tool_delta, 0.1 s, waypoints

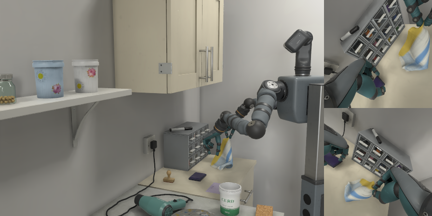R 374 447 1849, -7 99 -9, -90 -2 43, 0, tips 16 34 124, 19 47 124, 6 45 63, -10 43 56, -22 42 51. L 266 498 1695, 3 100 -9, 68 -9 -73, 22, tips 16 -21 125, 15 -72 125, 7 -43 74, -10 -40 66, -22 -39 60. Camera 621, 0 15 99, 100 1 0

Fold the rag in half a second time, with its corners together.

R516499449501503500501t500509497i500490496m500500500r500500500l500500500 L501500499500500500501t500500500i499499499m500500499r500500499l500500500
